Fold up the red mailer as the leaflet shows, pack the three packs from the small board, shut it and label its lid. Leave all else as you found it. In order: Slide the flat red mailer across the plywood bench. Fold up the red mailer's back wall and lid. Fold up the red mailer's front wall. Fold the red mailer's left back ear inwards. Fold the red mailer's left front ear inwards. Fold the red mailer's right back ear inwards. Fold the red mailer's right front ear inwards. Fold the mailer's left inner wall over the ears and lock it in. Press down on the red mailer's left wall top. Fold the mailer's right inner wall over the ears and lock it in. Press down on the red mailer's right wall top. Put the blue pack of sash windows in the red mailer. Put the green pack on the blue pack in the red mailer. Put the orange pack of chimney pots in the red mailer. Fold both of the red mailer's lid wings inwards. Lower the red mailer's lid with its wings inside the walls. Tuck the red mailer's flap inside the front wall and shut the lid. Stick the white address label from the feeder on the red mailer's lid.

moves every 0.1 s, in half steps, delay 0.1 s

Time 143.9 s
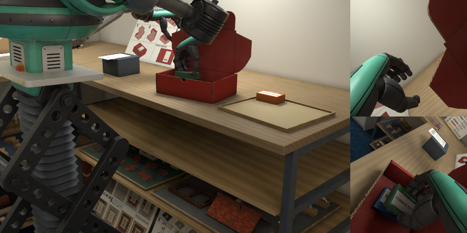C519 R510579598499600500422499562045t515516625i521576625m504576625r487571621l472571610e517525504 L503554647546586520421550465043t515482625i521424625m504424625r487423622l472421609e395556589

R498528498t501510499i500494499m500496499
Rt499500500i500501500m500501500r500501501
Rt498500500m500502500r500502501l500501500
R504514500496500500500t499499500i500502500m500503500r500503501l500502500
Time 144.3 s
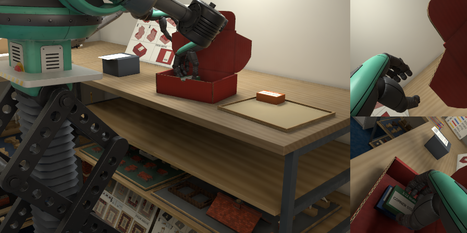C519 R509583598499600502421499562047t516514625i521576625m504576625r488570620l472571610e516528504 L503554647546586521421551465043t515482625i521424625m504424625r487423622l472421609e395556589

Rt499499500i500502500m500503500r499504502l500503500
R504512498t499499499i500503500m500503500r499505502l500504500
Rt499494499i500507500m500507500r499515502l500511500
Rt499495500r500515500l500513500
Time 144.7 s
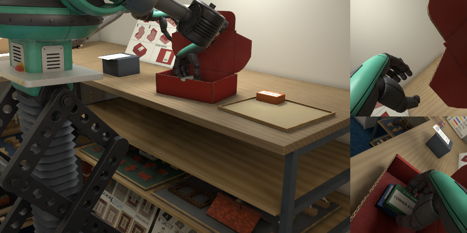C519 R510584598500600500421499562052t515512624i521579626m504580625r487575621l472576610e515528504 L503554647546586520421550465043t515482625i521424625m504424625r487423622l472421609e395556589

Rt500497500m500504500r500509500
Rr501501500
Rt500501500
Rt500501500
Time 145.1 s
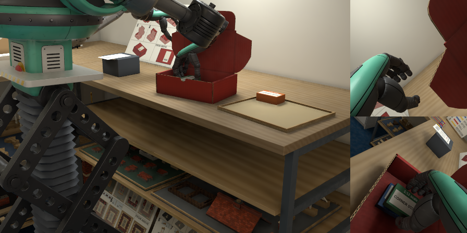C519 R510584598500600500421500562062t515508624i521585625m504585625r487586622l472588610e515528505 L503554647546586520421550465043t515482625i521424625m504424625r487423622l472421609e395556589

hold
hold
R500458500
R502420496500502500500e527468489
R521416481500508500500
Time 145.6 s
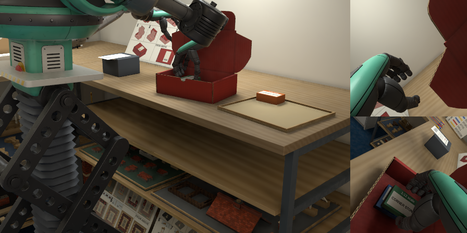C519 R510579598500600500421500562061t515509624i521585625m504585625r488585622l472588610e516527504 L503554647546586520421550465043t515482625i521424625m504424625r487423622l472421609e395556589

R542440462500518500500i500501500m500501500r500501500
R567466439500528500500
R584482424500536500500t500499500m500501500l500501500
R592490416500540502500m500501500
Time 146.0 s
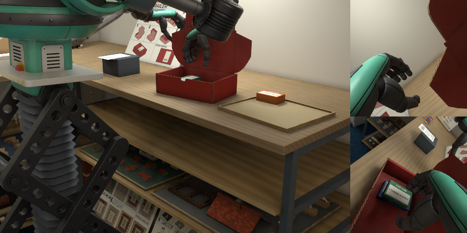C519 R521568588500600500432500573062t515509624i521585625m504585625r488586622l472588610e524523494 L503554647546586520421550465043t515482625i521424625m504424625r487423622l472421609e395556589

R592490416500540502500i500501500m500501500r500501500l500501500
R590492416498540500500t500499500e523488405
R590492418498542500500t500498500i500502500m500501500r500502500l500501500
R586492430500544500500m500501500r500501500
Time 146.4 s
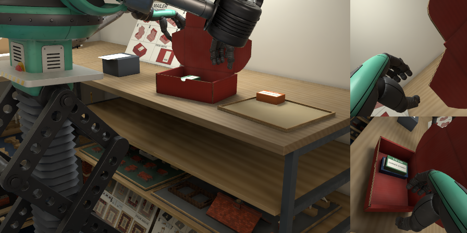C519 R540566570500600500457500590063t515508624i522586626m504586625r488587622l472589609e531523472 L503554647546586520421550465043t515482625i521424625m504424625r487423622l472421609e395556589

R579494444500548500500t500498500i499502500m500502500r500502500l500502499
R570500463498554500500
R561502483498560500500t500498500i500502500m500502500r500502500l500503499
R552504499500566500500
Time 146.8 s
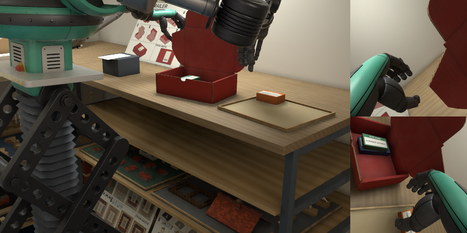C519 R557565560500600500493500600067t515506624i521588626m504588625r488589622l473588610e532520459 L503554647546586520421550465043t515482625i521424625m504424625r487423622l472421609e395556589

R548506506500568498500t500498500i500502500m500502500r500502500l500504499
R548508508500570498500
R548508510500570498500t500498500i500502500m500502500r500502500l500502499e503496520
R546506510500570498500i500501500
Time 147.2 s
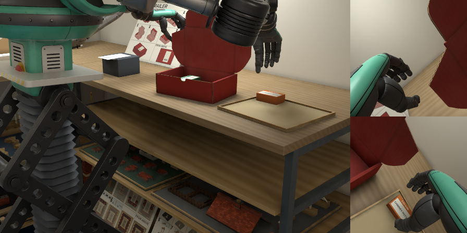C519 R567566561499600500543500590071t515504624i521590626m504590625r488591622l473592608e532520458 L503554647546586520421550465043t515482625i521424625m504424625r487423622l472421609e395556589

R544504510500564498500
R526504507500540498500
R510502504498516498500l500499500
hold
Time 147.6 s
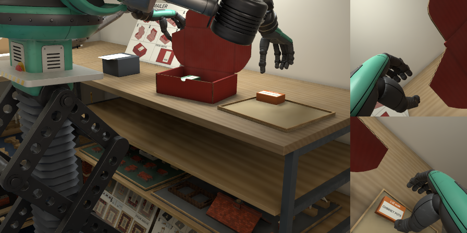C519 R575567562500600501573500569073t515503624i521591626m504591625r488592622l473593608e532520463 L503554647546586520421550465043t515482625i521424625m504424625r487423622l472421609e395556589

R498500500500500500500l500499501
R498506500l500499501
R498534498
R498566494l500501500
